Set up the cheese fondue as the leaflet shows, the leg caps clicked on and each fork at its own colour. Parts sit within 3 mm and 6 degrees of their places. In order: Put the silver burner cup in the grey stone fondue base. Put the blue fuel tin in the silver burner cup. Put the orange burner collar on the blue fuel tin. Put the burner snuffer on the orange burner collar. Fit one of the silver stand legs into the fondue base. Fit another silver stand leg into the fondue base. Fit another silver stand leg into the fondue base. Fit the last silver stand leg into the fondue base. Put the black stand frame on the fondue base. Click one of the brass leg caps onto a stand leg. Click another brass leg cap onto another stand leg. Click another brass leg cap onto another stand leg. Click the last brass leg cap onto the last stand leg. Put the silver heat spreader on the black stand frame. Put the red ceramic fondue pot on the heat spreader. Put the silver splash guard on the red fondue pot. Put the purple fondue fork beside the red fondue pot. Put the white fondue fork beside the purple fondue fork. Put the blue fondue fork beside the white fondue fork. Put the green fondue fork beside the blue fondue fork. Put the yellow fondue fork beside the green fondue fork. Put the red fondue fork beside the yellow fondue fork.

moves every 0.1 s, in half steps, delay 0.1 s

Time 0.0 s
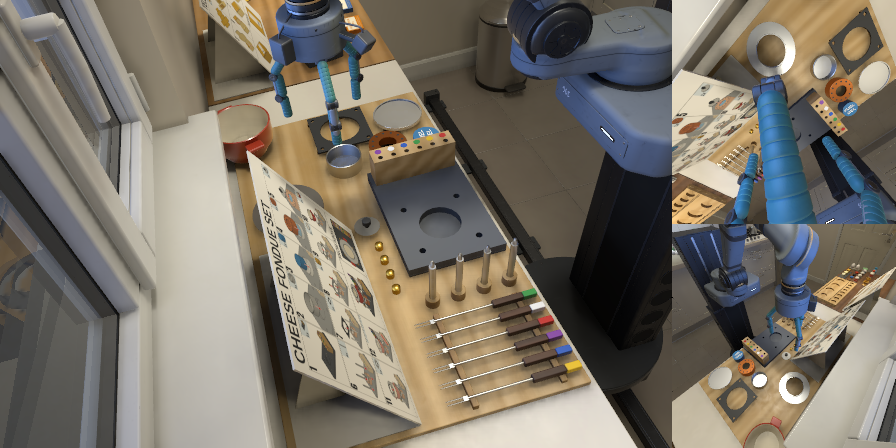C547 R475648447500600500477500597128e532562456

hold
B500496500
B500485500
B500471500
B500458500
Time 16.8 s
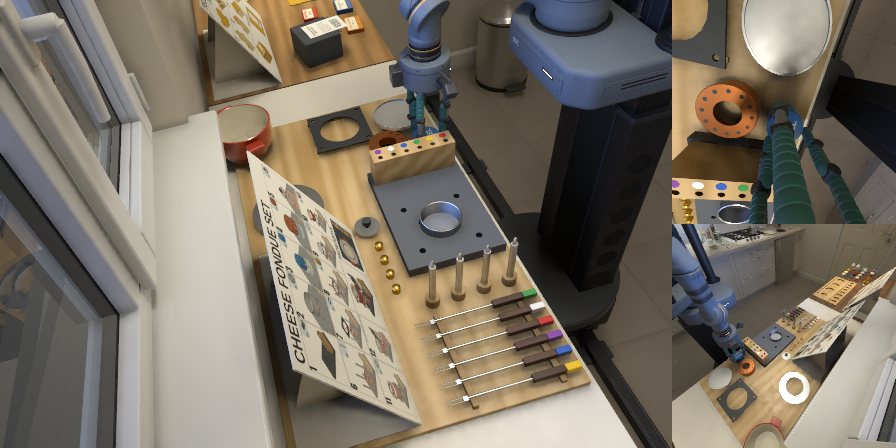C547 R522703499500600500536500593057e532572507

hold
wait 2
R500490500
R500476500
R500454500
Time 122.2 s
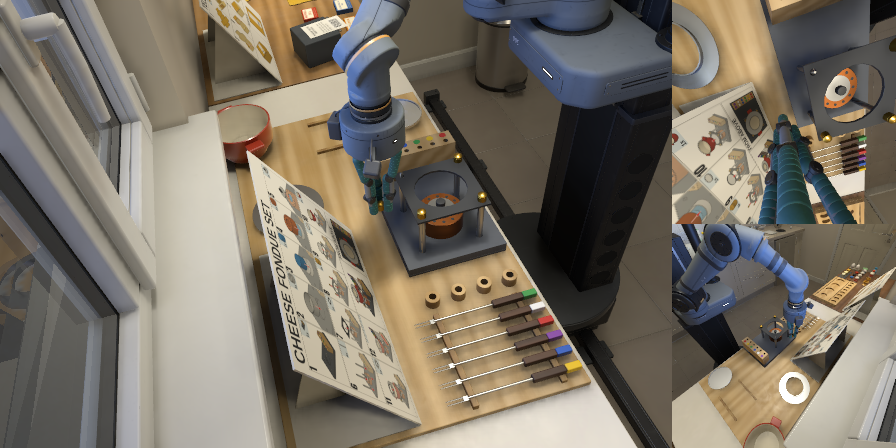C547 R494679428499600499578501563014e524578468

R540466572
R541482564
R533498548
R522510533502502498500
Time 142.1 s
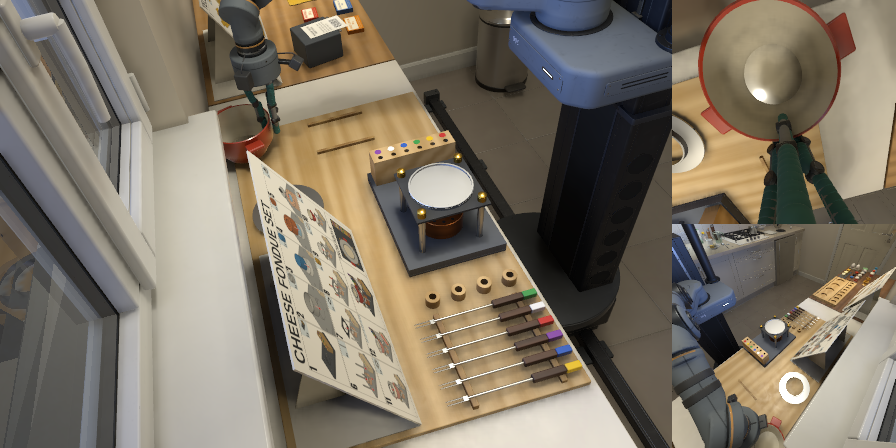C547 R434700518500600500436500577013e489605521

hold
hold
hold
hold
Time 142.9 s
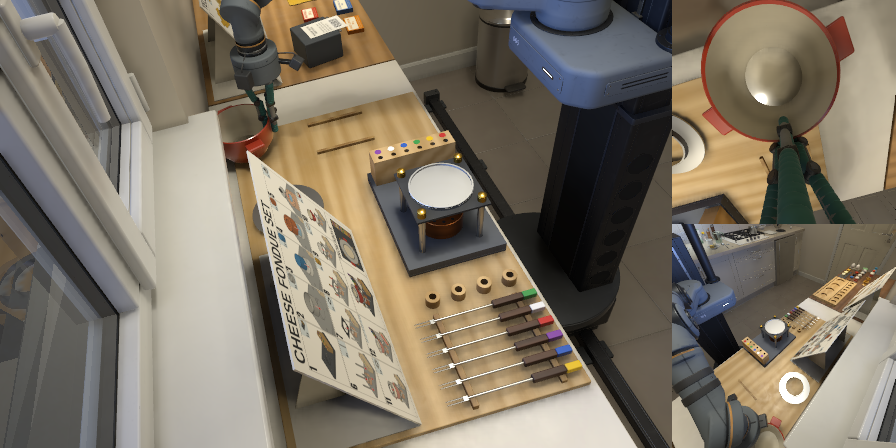C547 R434700518499600500436499577008e489605521

R504460496
R511450487
R525444477500502504500
R542448464500504504500
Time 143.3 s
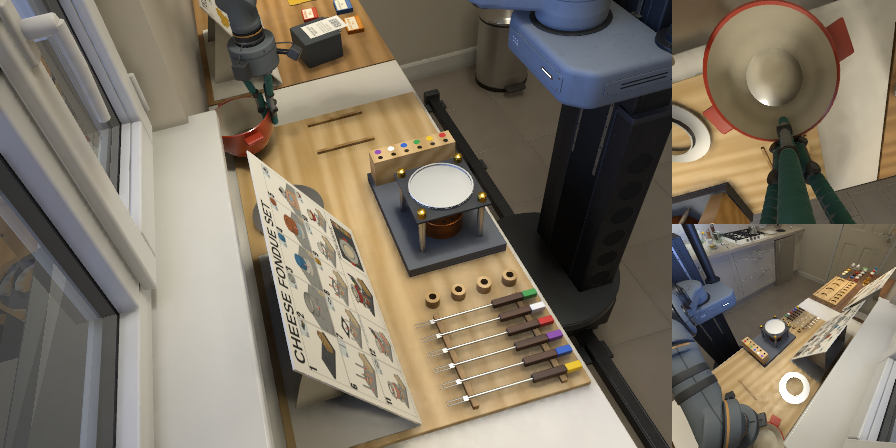C547 R435693517501600500436501577007e491601521

R558454453500504502500
R571458444500504502500
R577460440498506502500
R577460436498506502500
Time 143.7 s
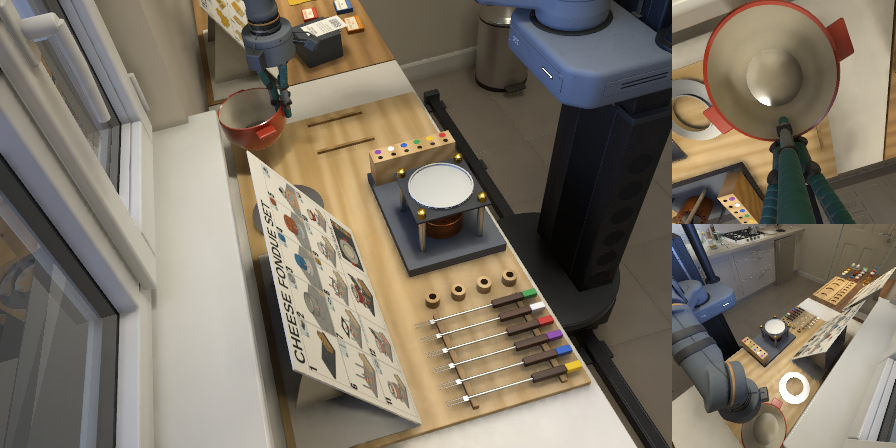C547 R448684507500600501439499579008e501586517

R579462438498506500500
R577464438498506500500
R577464440500506502500
R577462438500506502500
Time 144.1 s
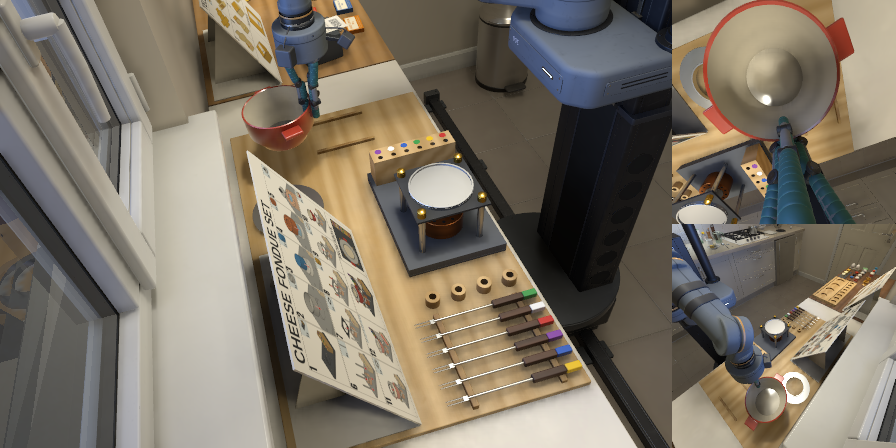C547 R465676494498600500443499582007e514573512

R579462436498506502500
R579466436498506502500
R579468436500506500500
R579472436500504500500
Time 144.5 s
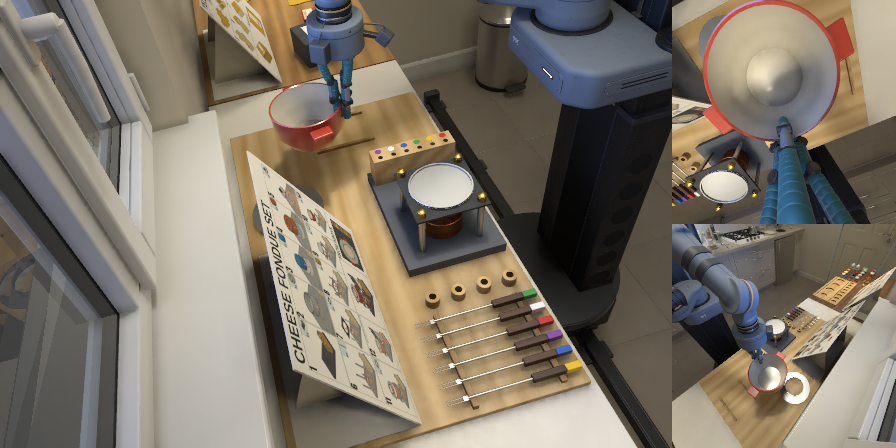C547 R482668480496600500447498585007e527565508

R579476436500504502500
R581478436498506502500e545488486
R581478436498506502500
R581480436498506502500
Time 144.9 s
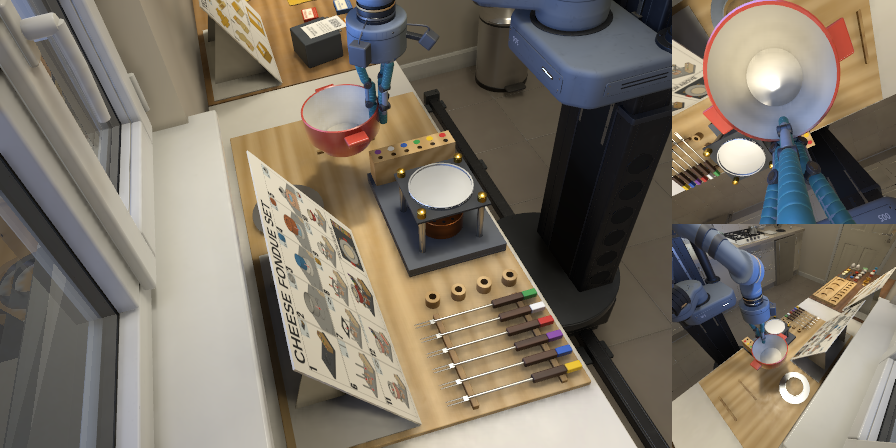C547 R500663466496600500451497587007e537561503

R581482434500506502500
R583482434500506502500
R583480436498506502500
R581480438498504502500
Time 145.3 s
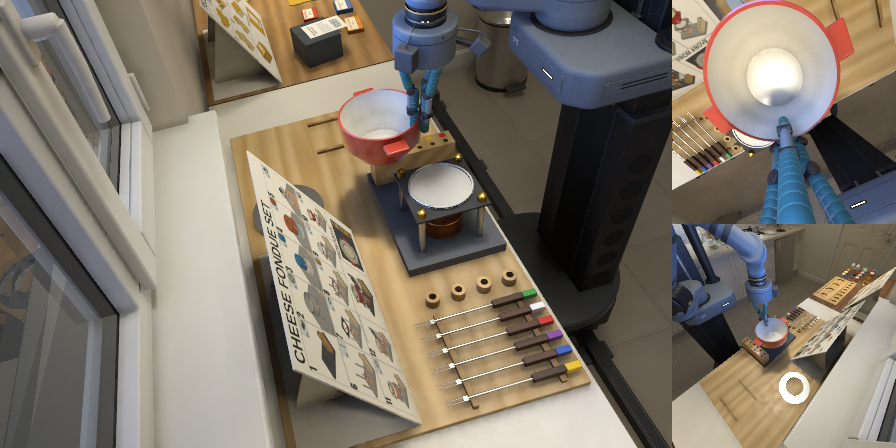C547 R518660452495600501456497590007e545559498

R579484438500504502500
R569498444500504502500
R556514455498504502500
R537528472498504502500
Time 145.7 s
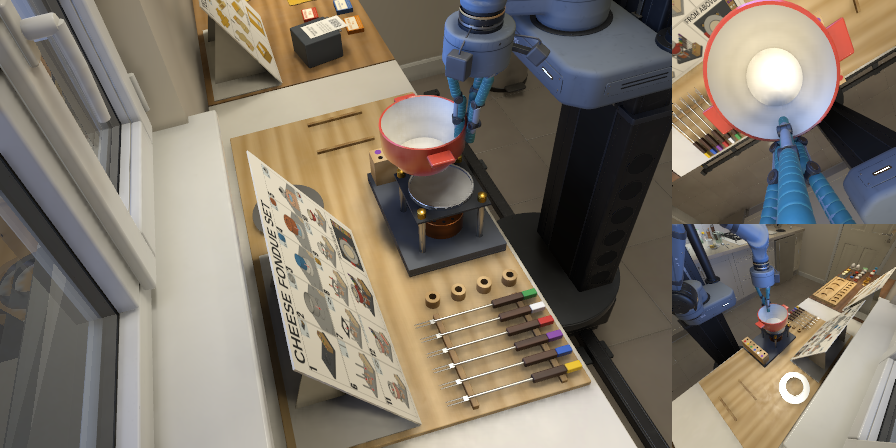C547 R533657440494600501459497591007e550559489

R521534485
R510530493
R502522498
R500510500
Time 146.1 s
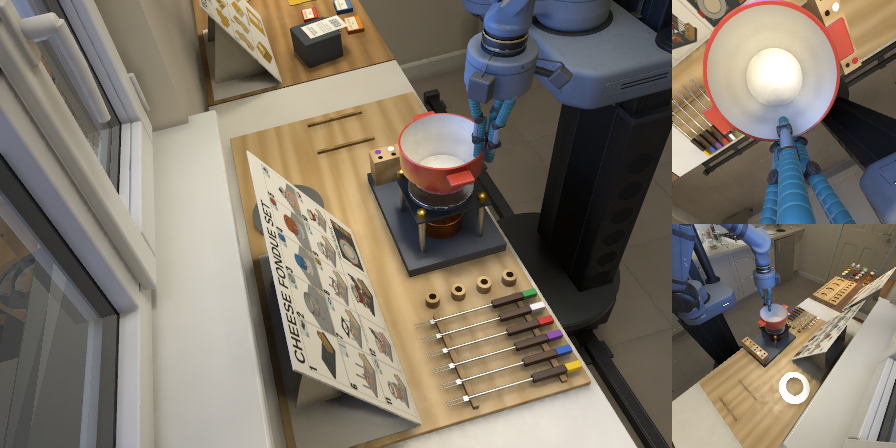C547 R540665434494600501461497592007e552561483

R500502502
hold
R500496502500500504500
hold
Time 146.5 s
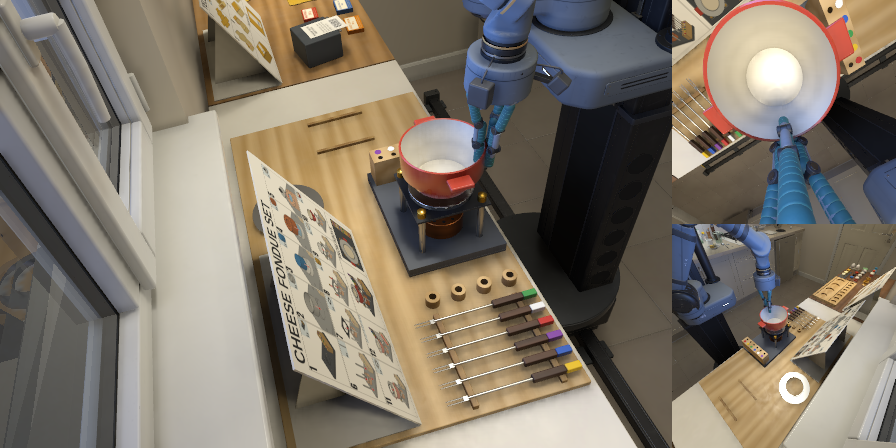C547 R540666434494600500461497592007e552562483

hold
hold
R498498498
R496502498500500500500
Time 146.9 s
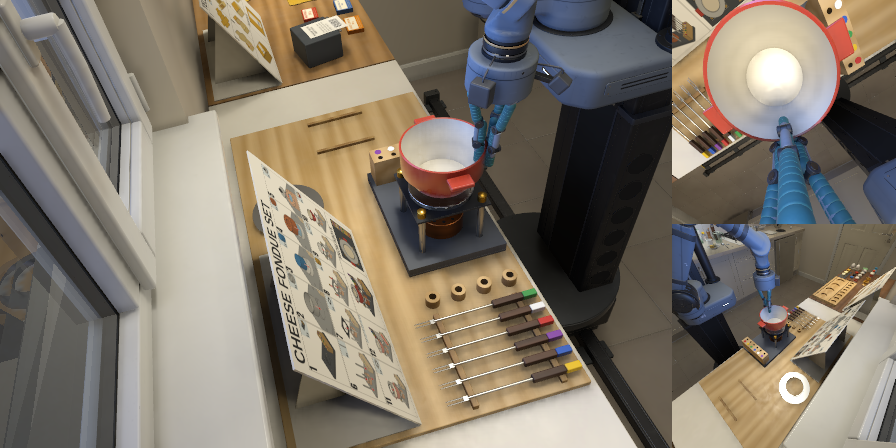C547 R540666434493600500461497592007e552562483

R496504500
R496506500
R498508500
R500508500
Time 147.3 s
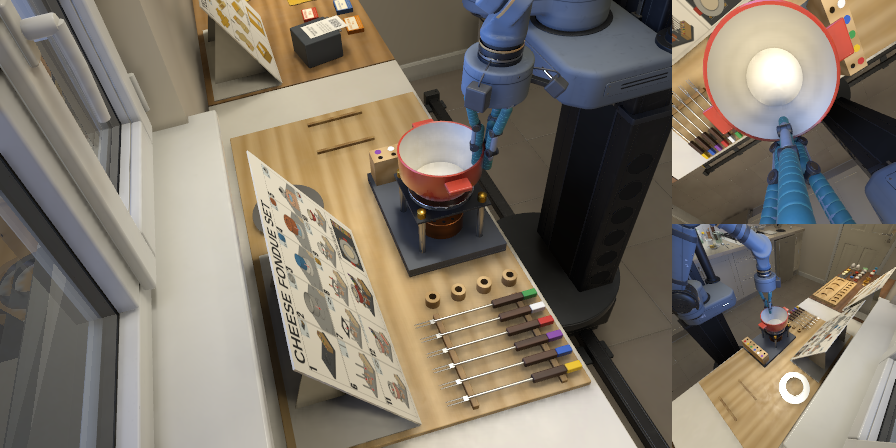C547 R540668434494600500461498592007e551562482

R502506500
R500506502
R500504502
R500500500
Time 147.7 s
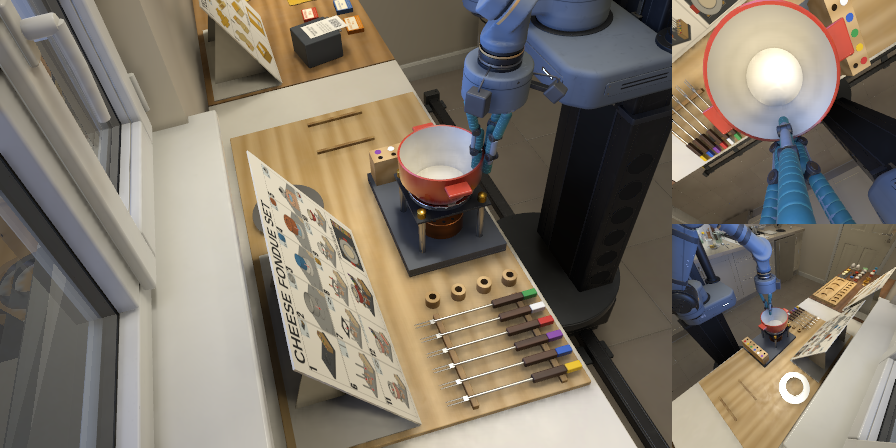C547 R540670434494600500461498592007e551563481

hold
hold
R500500500500500500519
hold
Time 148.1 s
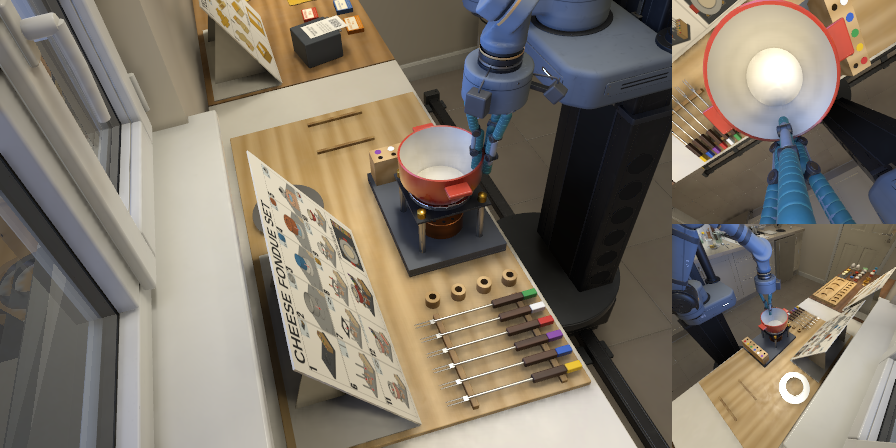C547 R540670434494600500461498592007e551563481

hold
hold
hold
hold
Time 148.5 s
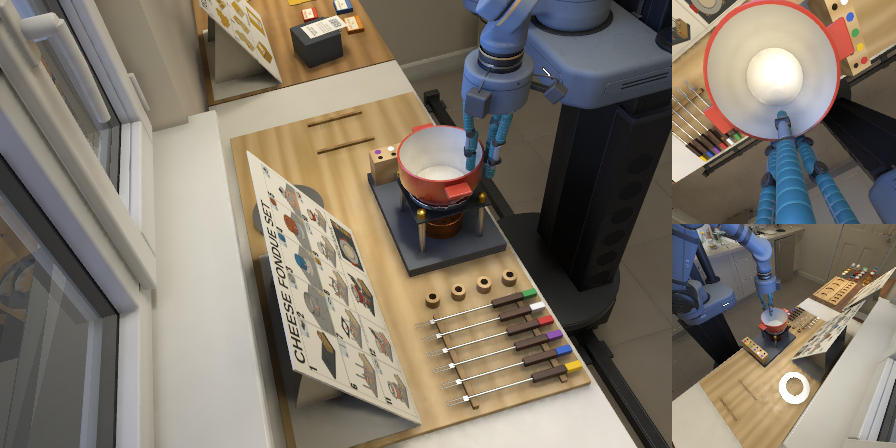C547 R540670434494600500461498592027e551563481

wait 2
R500490500500500500540
R500474500500500500540
R500454500500500500540
R496438500500500500540
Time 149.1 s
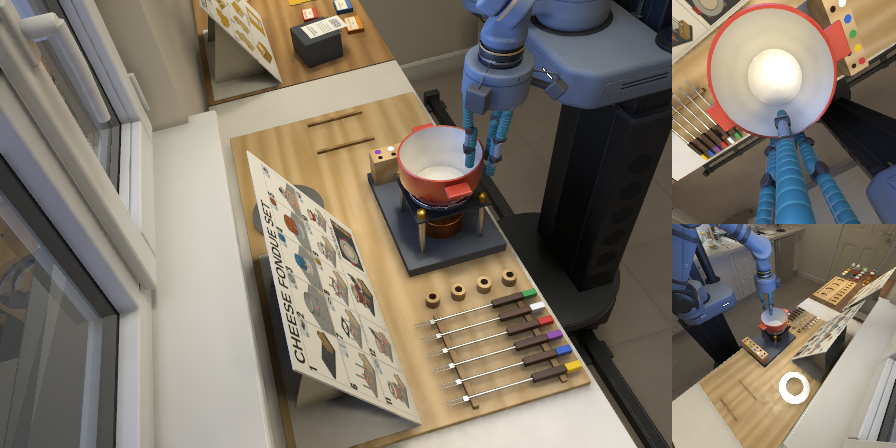C547 R540669434494600500461498592029e551562482

R482434505502502500540
R466442508502506500540
R441462513500510498540
R419484520500512498540
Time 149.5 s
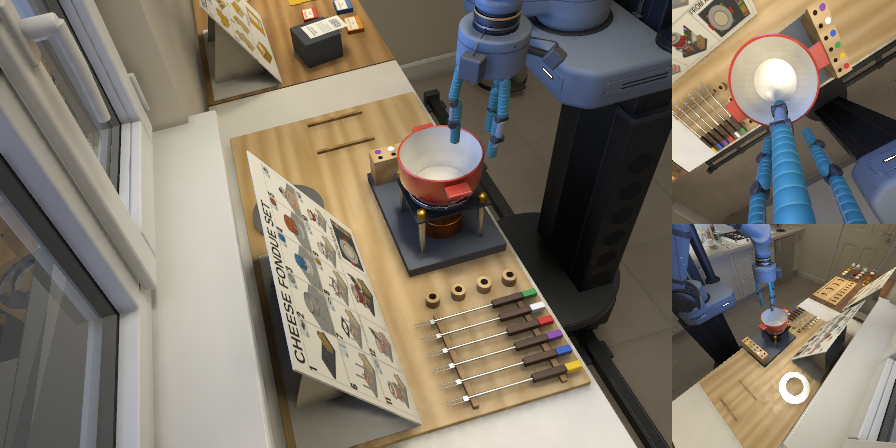C547 R536654435494600500463498593066e551559488

R403500527500514498500
R395508527500516500500
R393512525500518500500
R393512527500518500500
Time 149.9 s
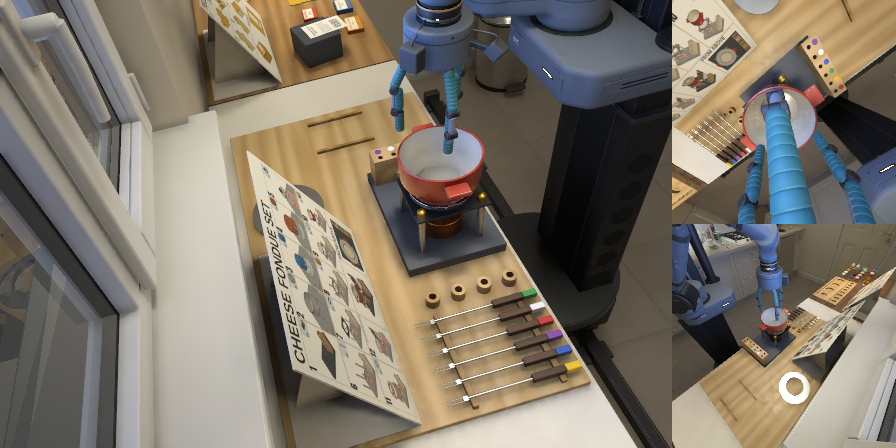C547 R516653440496600500472499596102e543560489

R393512527500516500500
R393510527500516500500e442532499
R391512528500516500500
R391512528498516500500
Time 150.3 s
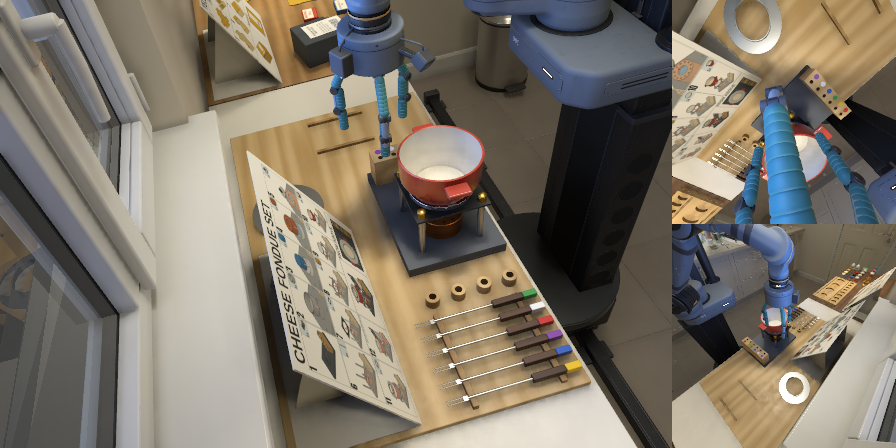C547 R493655446498600501485499599106e530566488

R393512525498516500500
R395512525500518502500
R393512525500518502500
R395514525498516500500
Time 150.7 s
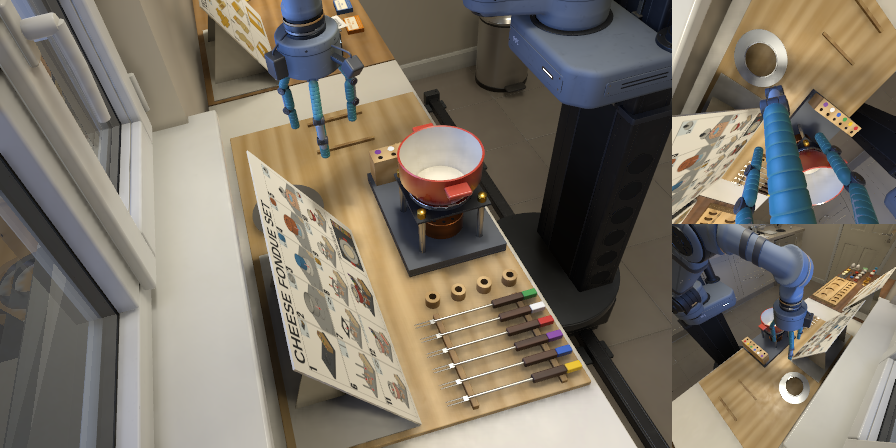C547 R469658452500600501498499600106e515574486

R407524523500514500500
R425536518500512502500
R448556511
R468574506500504504500
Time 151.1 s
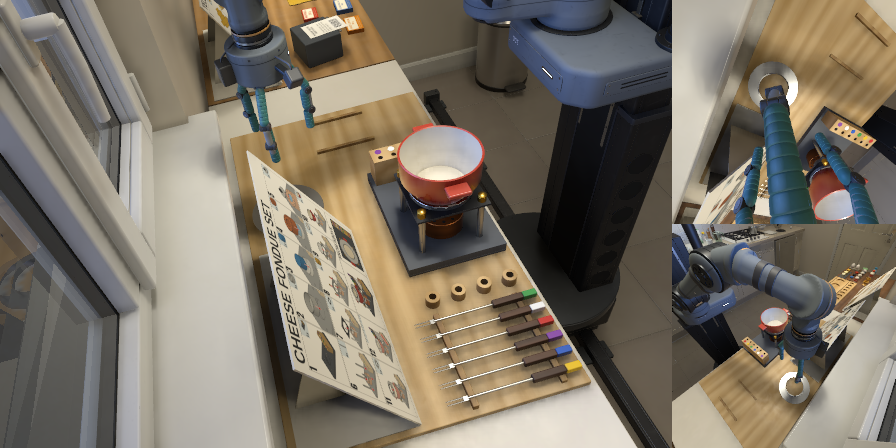C547 R449663457501600500509500600106e501588483

R486588501
R496596498
R500598496
R502598496e490550503
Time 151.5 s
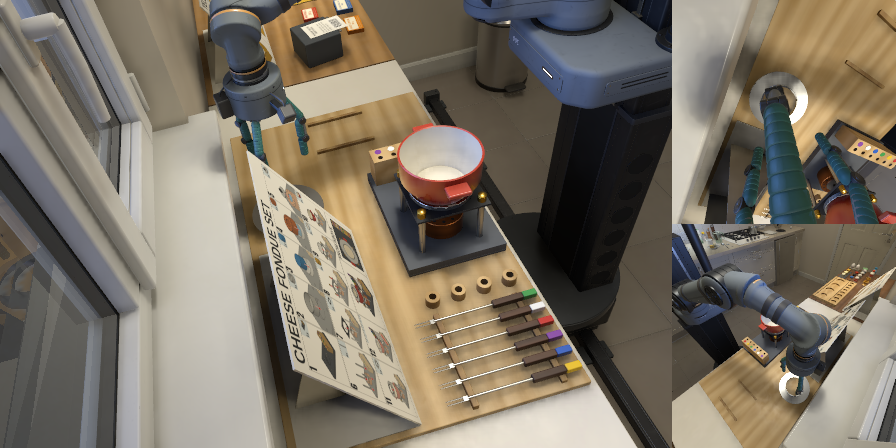C547 R445681458501600501511499599106e496597483

R502588496
R502574498
R502554496
R502532496
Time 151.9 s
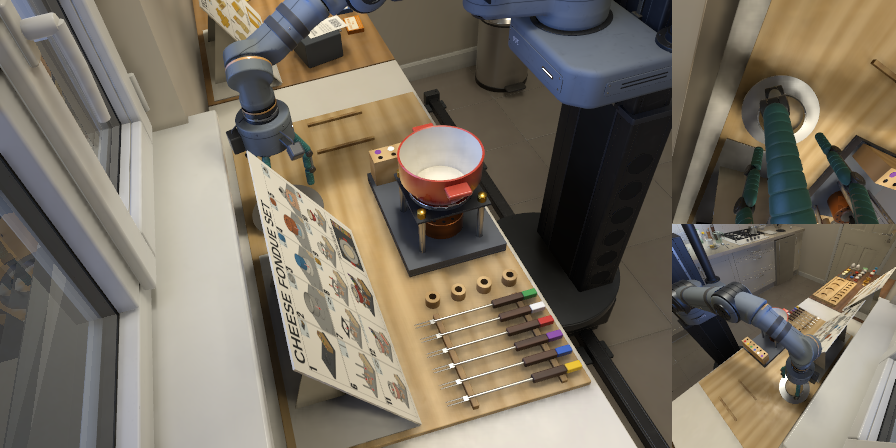C547 R445701458500600501511499599106e494607483

R500514498
hold
hold
hold
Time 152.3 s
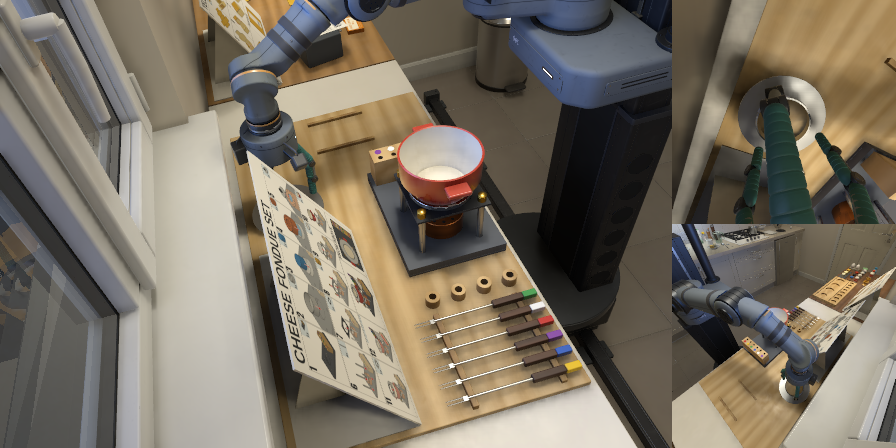C547 R445705458500600500511500599106e494610483

hold
R498508500
R498516500
R498522500
R498520500
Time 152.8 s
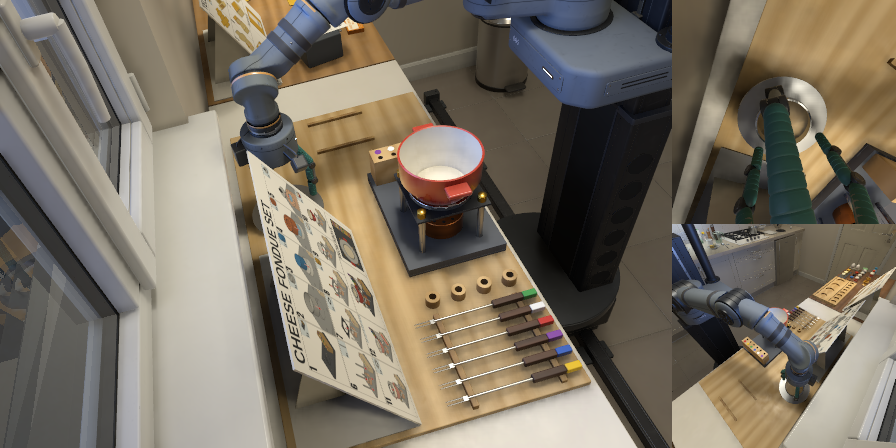C547 R445707458500600500511500599106e493611482

R498512500
hold
hold
hold
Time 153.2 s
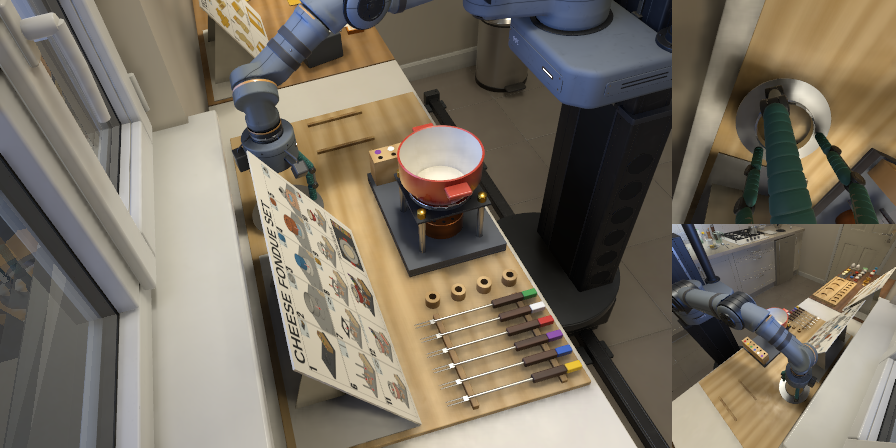C547 R444710458500600500511500599106e493613482

R500500500500500500460
R500500500500500498460
R500500500500500500460
R500500500500500500460
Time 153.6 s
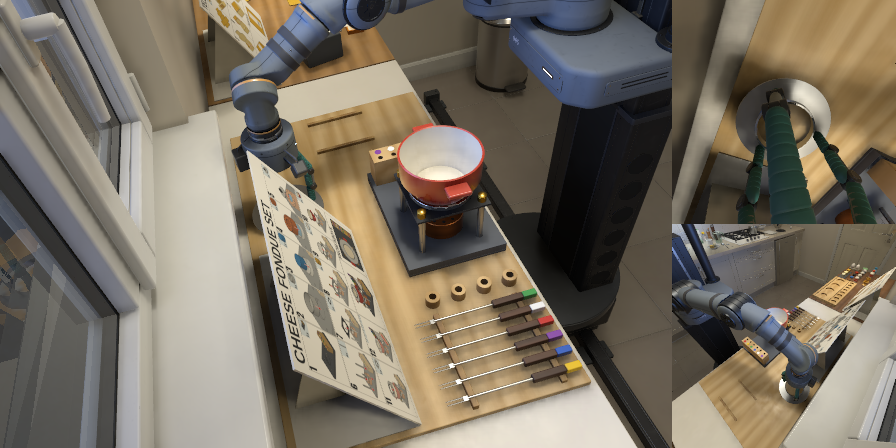C547 R444709458500600500511500599096e493613482

R500502502500500500490
R500502500500500500490
R500502500500500500490
hold
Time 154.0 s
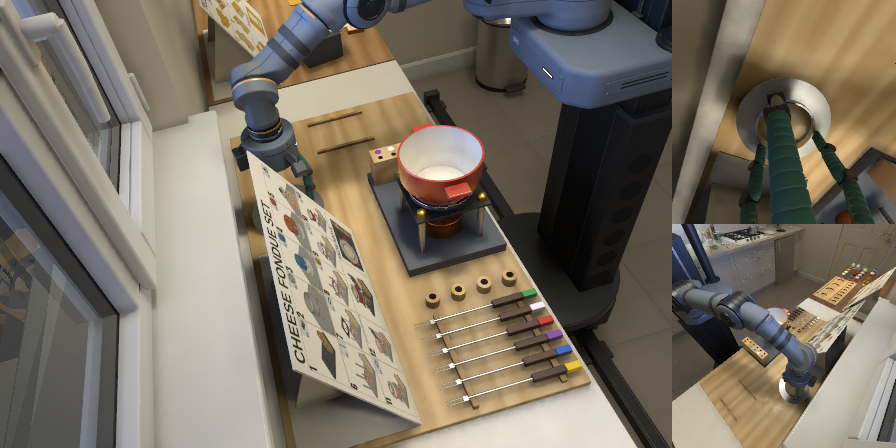C547 R444709458500600500511500599092e493613482

hold
hold
R500492502
R502480502
R512460503
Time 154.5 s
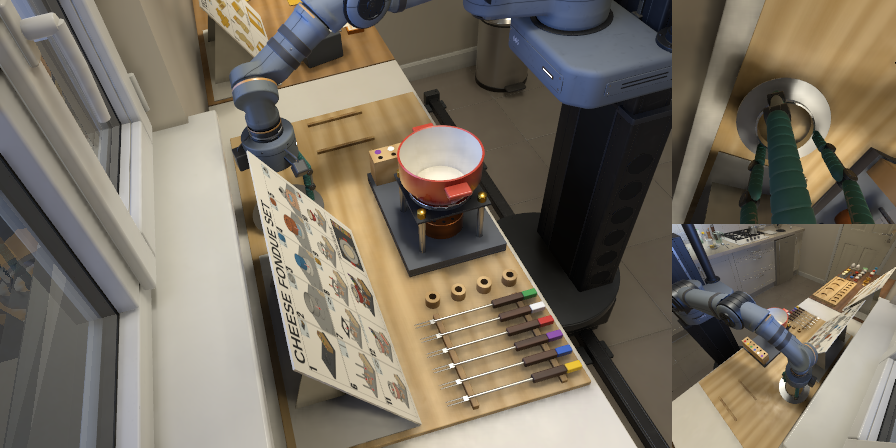C547 R444709458500600500511500599092e493612482

R526444507
R543428510
R557420513
R567420517
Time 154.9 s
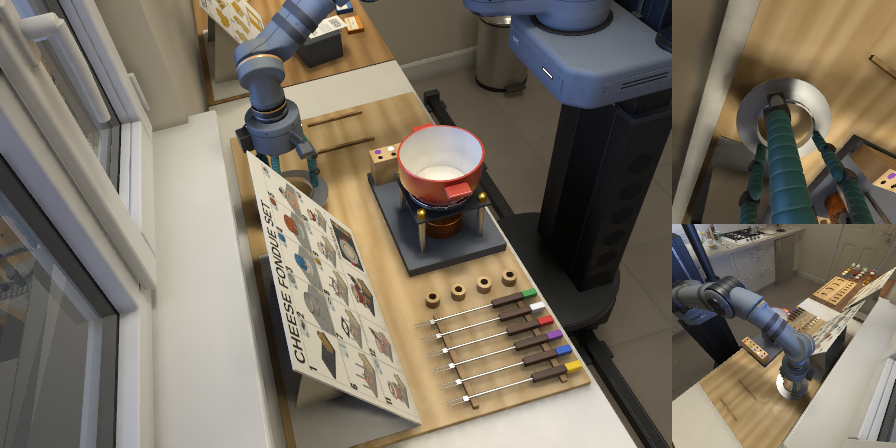C547 R450697459499600500511500599092e498600486

R573422518
R575424518
R575424518
R575424518
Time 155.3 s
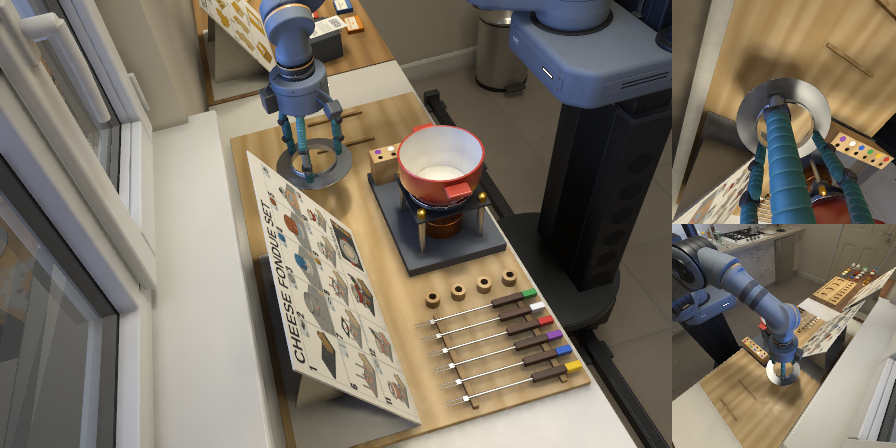C547 R465680463498600499510501599092e510582493

R575424516
R573428512
R574432504e557462527
R573444486
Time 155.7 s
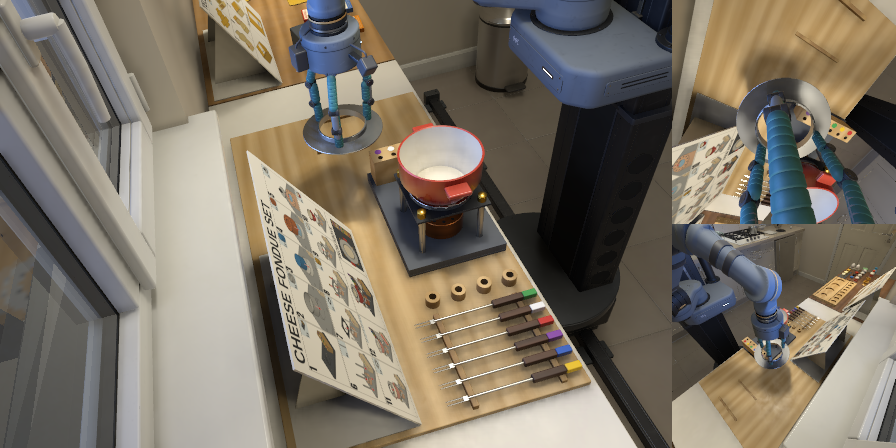C547 R481664466499600499510501599092e524568500

R576456468
R577470446
R575480432502502498500
R576484424
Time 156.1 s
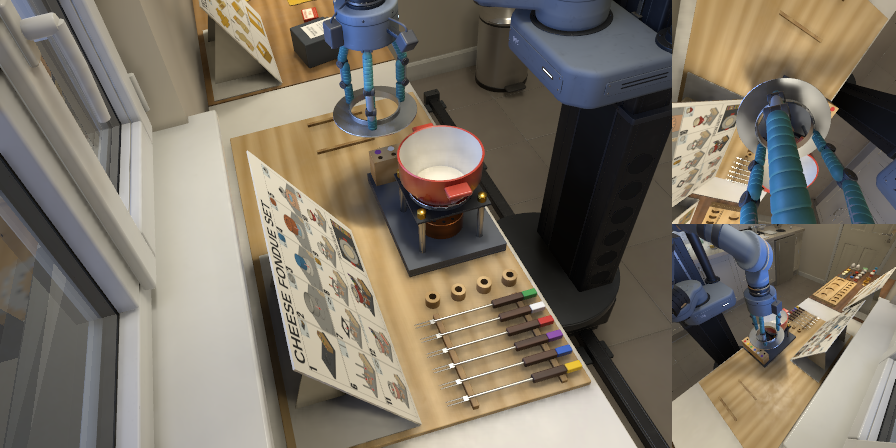C547 R497654460499600500511500599092e535562501

R574486424
R571492430
R563500439
R550512451
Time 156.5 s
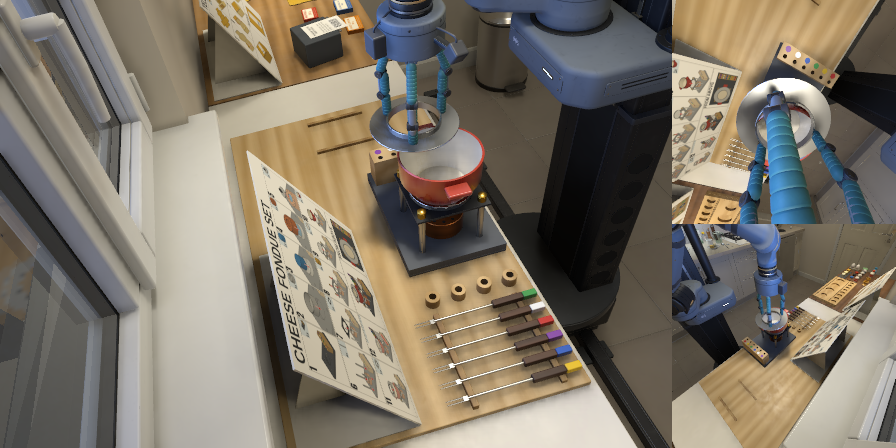C547 R513651444500600501512499599092e541561493

R532520466
R517522483
R508520496
R502510500
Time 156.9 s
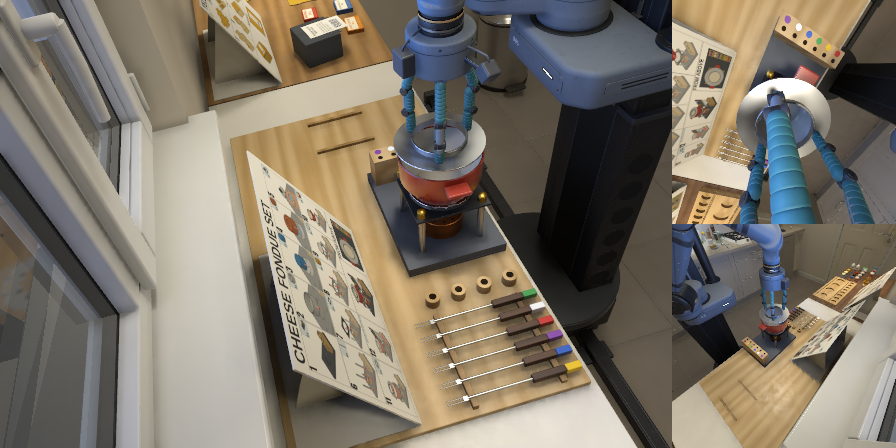C547 R521655436500600501512499599092e543563487

hold
R498500500
hold
hold
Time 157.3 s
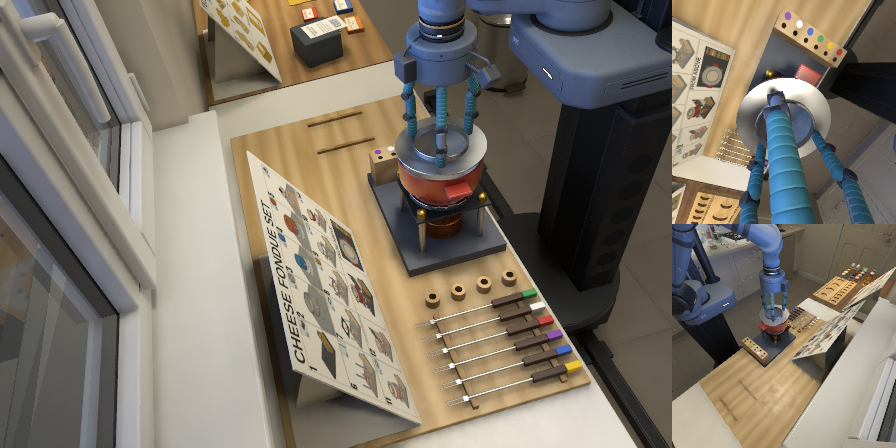C547 R522657436500600500511500599092e543563486

hold
hold
R500502500
R500506500
R502508500
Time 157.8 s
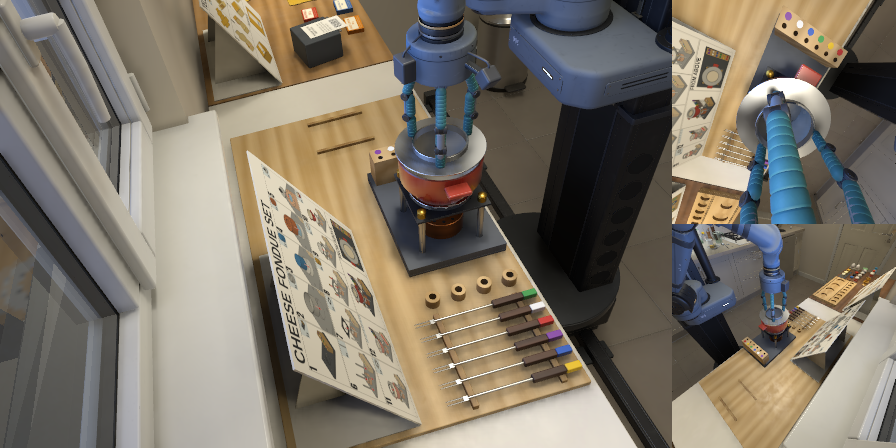C547 R521657436500600500512500599092e543563486

R502508500
R500508500
R500508500
R500508500
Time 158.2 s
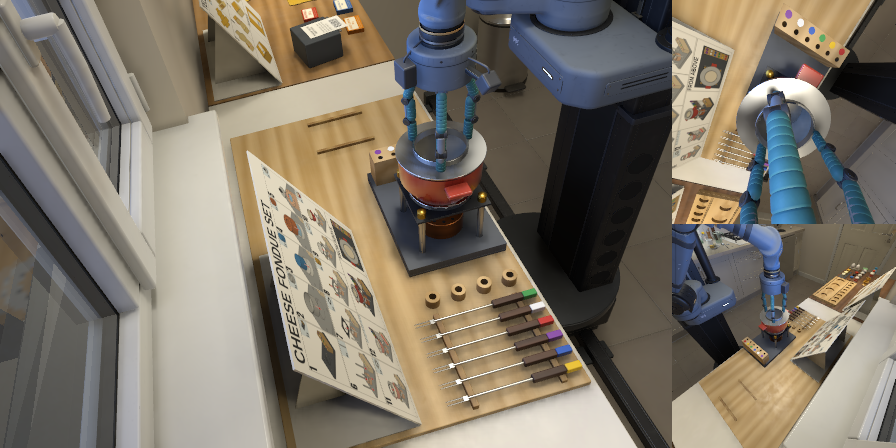C547 R521659436500600500511500599092e542564486

R500506500
hold
R500500500
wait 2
R500500500500500500514
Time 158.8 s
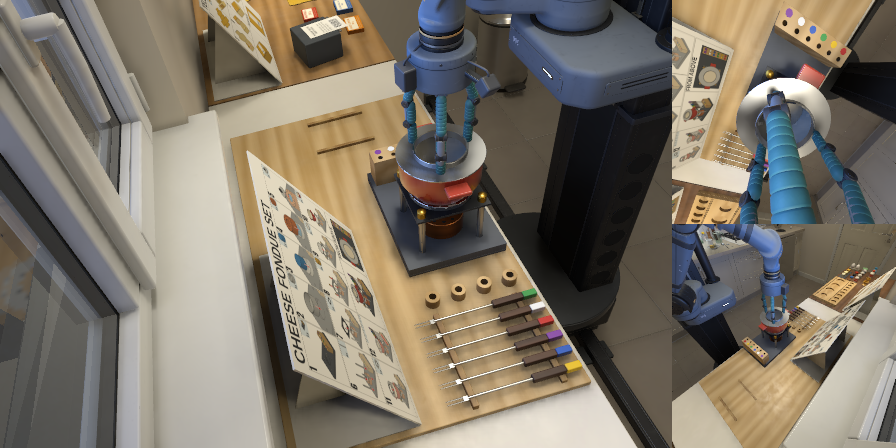C547 R522661436500600500512500599092e542564486

hold
hold
hold
hold
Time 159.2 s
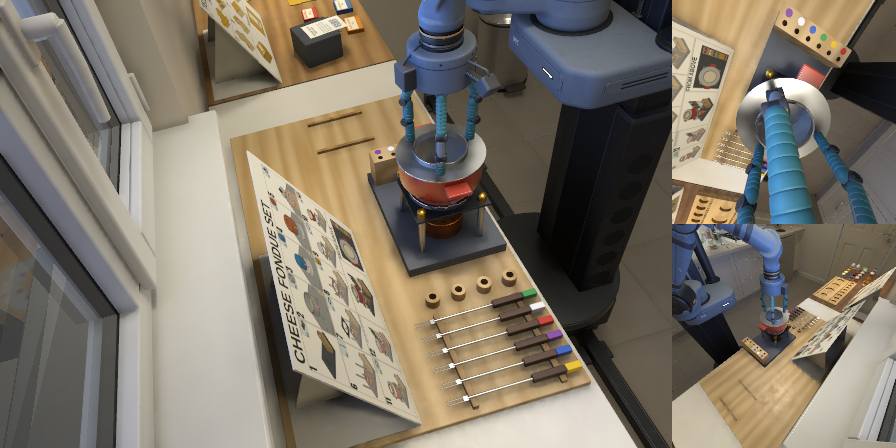C547 R522661436500600500512500599105e542564486

hold
R500492500
R500474500
R500462500
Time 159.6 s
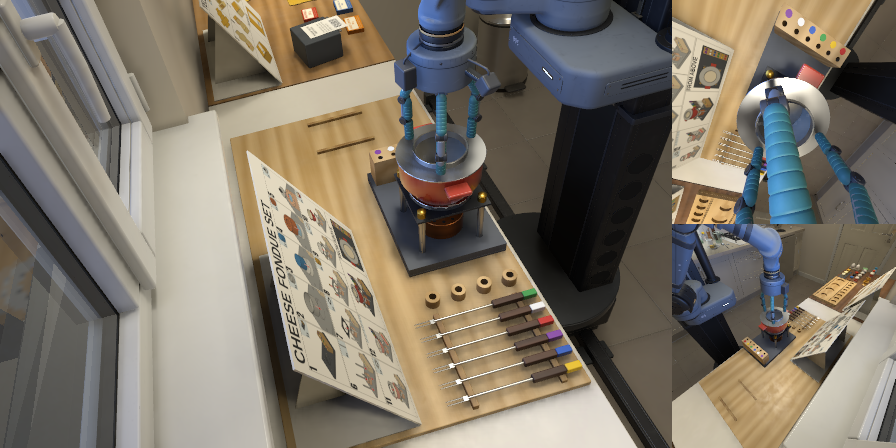C547 R521659436500600500511500599106e542564486

R500458500
R500468500
hold
R500498500
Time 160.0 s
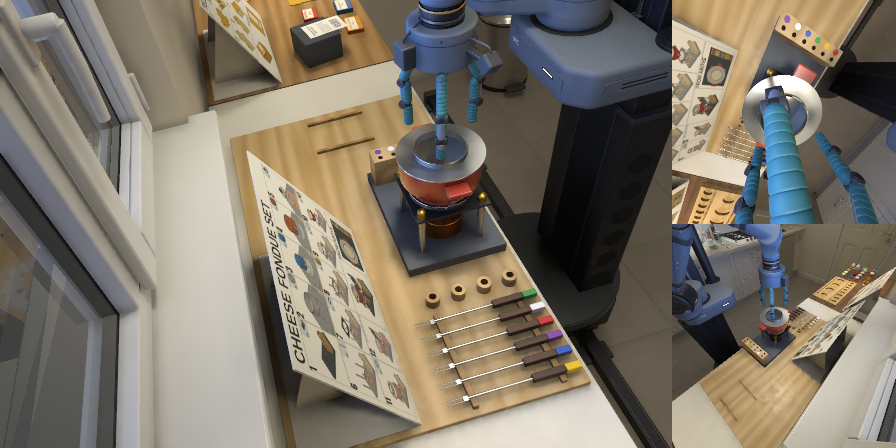C547 R522651436500600500511500599106e543561488

hold
hold
B500502499
B500507497
B501514494
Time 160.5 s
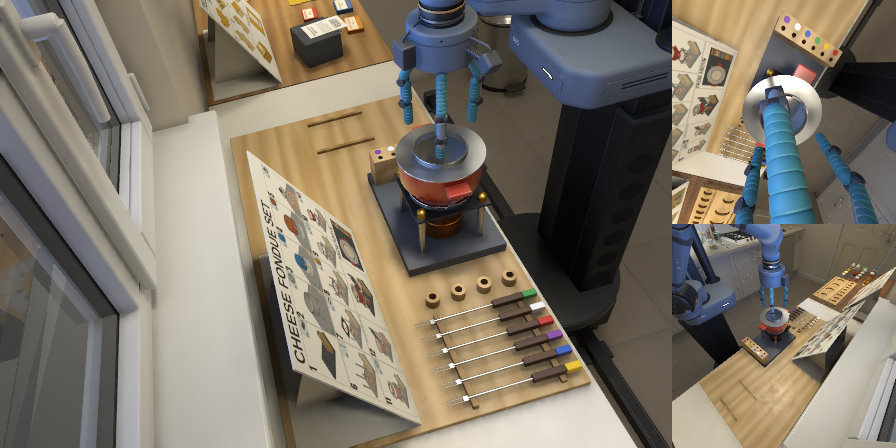C547 R522651436500600500512500599106e543561487

B500522491
B499530487
B500537484
B499544482
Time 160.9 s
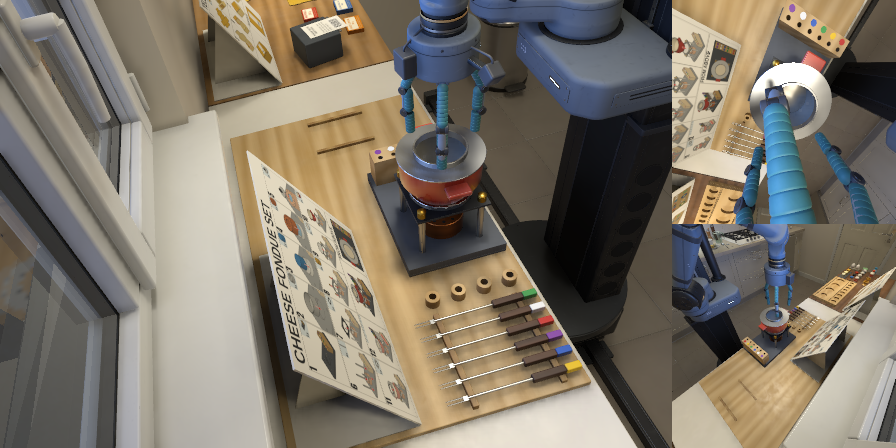C547 R522651428500600500515500599106e545561481

B498549480
B498554477
B496559475
B494563473
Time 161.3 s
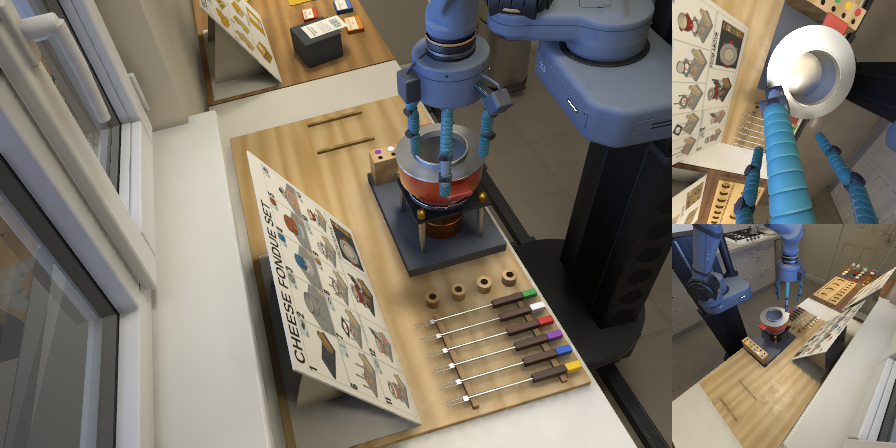C547 R522651413500600500521500598106e548561464

B493566472
B491568471
B490568471
B488569471
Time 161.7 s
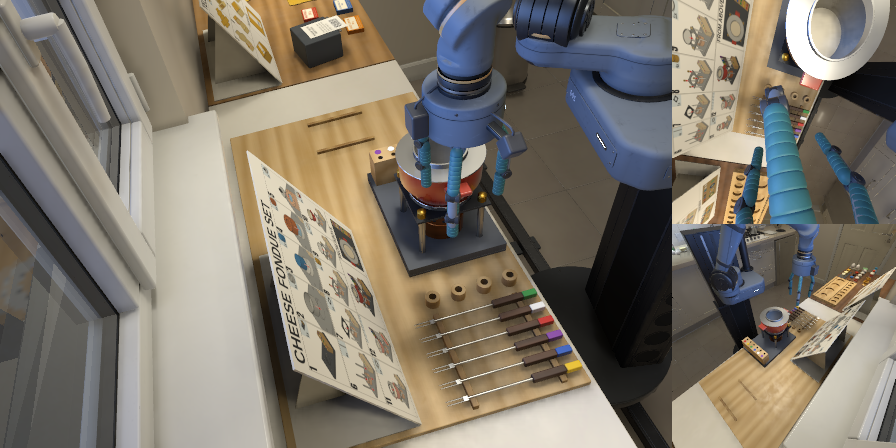C547 R523651392500600500530500595106e554561442

B486569471
B485568471
B484565472
B484561473
